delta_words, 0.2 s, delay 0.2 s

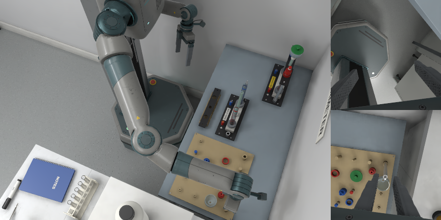R 180 1330 252, 0 100 0, -41 0 -91, 33. L 5 1472 1059, -13 92 -36, 38 -29 -88, 128. Base. Camera 2309, -5 89 45, 100 6 0

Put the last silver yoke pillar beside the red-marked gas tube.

R right 1 down 38 away 1 L tipaway 0 B500500500
